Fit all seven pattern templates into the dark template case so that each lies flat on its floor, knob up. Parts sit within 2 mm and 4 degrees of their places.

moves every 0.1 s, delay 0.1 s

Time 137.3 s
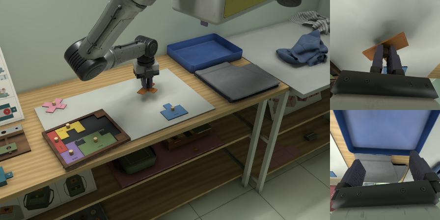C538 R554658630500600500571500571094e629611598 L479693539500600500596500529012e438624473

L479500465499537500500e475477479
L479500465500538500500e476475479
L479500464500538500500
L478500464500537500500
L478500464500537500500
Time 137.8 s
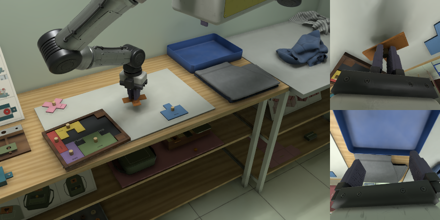C538 R554658630500600500571500571094e629611598 L468693519500600500591500459012e424611460

L479500464500538500500
L479500465500538500500
L479500465500537500500e486474484
L479501465499537500500
L480501468499534500500
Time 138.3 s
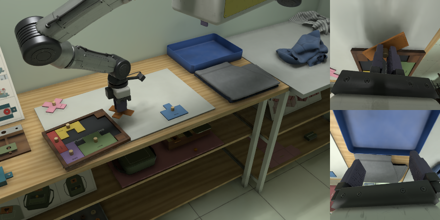C538 R554659630500600500571500571094e629611598 L457693499500600500542500409012e415597449

L483501472500529500500
L488502480500521500500
L494504489500512500500
L498506496500505500500
L500507499
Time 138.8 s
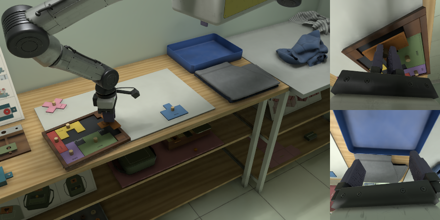C538 R554658630500600500571500571094e629611598 L449694486500600500496500400012e413589443

L500505500
L499503501
hold
hold
hold
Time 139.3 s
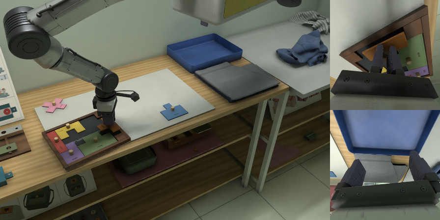C538 R554658630500600500571500571094e629611598 L449696486501600500495500400012e413590443

L500503500
L500505500
L501507500
L501508500
L500509500
L500508500
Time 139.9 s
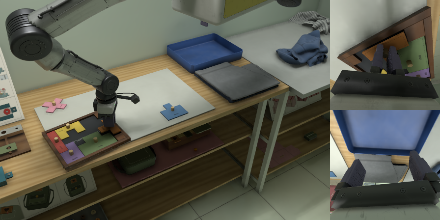C538 R554658630500600500571500571094e629611598 L449699486501600500495500400012e414592445

L501506499
L501504499
hold
L500501500
L500501500
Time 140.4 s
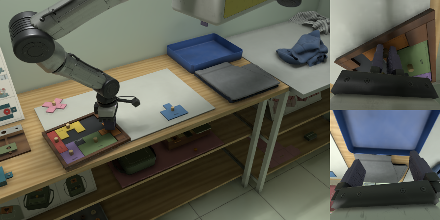C538 R554658630500600500571500571094e629611598 L449702486500600500495500400012e414594445

L500501500500501500500
hold
hold
L500501500500500500512
hold
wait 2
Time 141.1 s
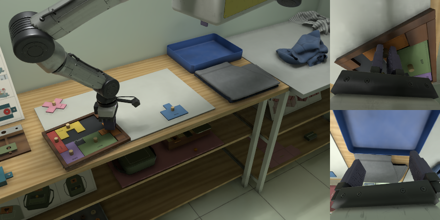C538 R554658630500600500571500571094e629611598 L449702486500600500495500400012e414594445

hold
hold
L501498500500500500512
L501493500
L501488501
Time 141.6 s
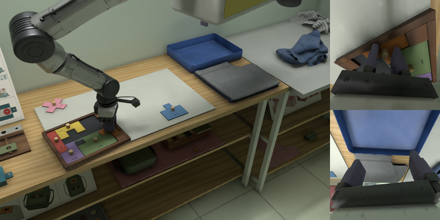C538 R554658630500600500571500571094e629611598 L449702486501600500495500400033e414594445

L503485502500498500500
L511484506500495500500
L523487511500490500500
L536492518500485500500e507517513
L545497523500481500500e512527521
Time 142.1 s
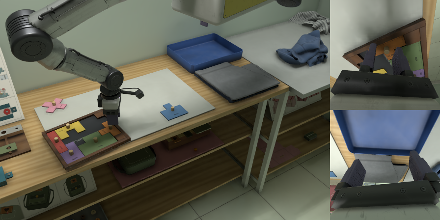C538 R554658630500600500571500571094e629611598 L455695489500600500503500400036e414593444

L549500526500479500500
L551500526500479500500
L551500525500479500500
L550500525500478500500
L550500525500478500500
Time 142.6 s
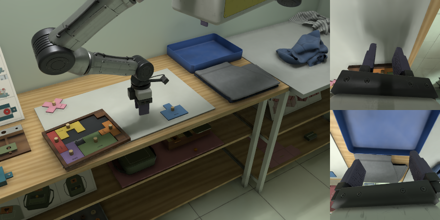C538 R554658630500600500571500571094e629611598 L481694503500600500540500408036e424611457

L549501525500479500500e534533525
L543502522500482500500e532527522
L533504517500486500500e528521515
L521506510500491500500e520514509
L510507505500496500500
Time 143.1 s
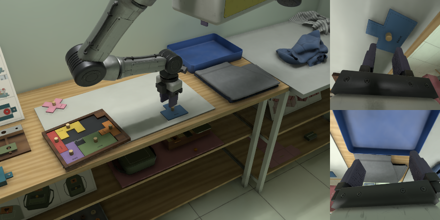C538 R554658630500600500571500571094e629611598 L505695516500600500570500429036e441627468

L503506502
L500505500501499500500
L500503499
L500502499500500500500
hold
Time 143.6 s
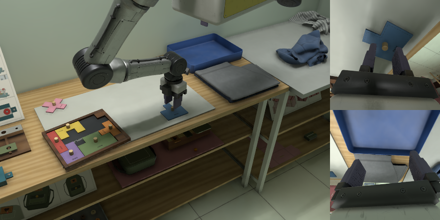C538 R554658630500600500571500571094e629611598 L508698517500600500573500432036e445630469

hold
hold
L499506500
L499512500500500500488
L500512500
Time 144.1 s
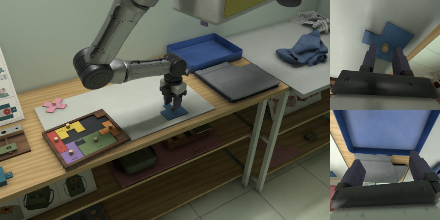C538 R554658630500600500571500571094e629611598 L507700517500600500573500432036e445630469

L501510500
L500506500
hold
hold
L500500500500500500476
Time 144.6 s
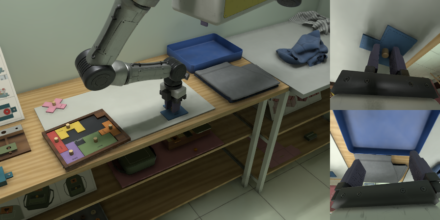C538 R554658630500600500571500571094e629611598 L507703517500600500573500432024e446631469

hold
hold
hold
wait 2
L501494500
L500488500
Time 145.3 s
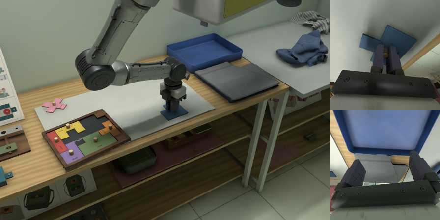C538 R554658630500600500571500571094e629611598 L507704517500600500573500432011e446631469

L497483499500502500500
L493479498500504500500
L482481495500510500500
L471487492500516500500
L459493489500522500500e465471495
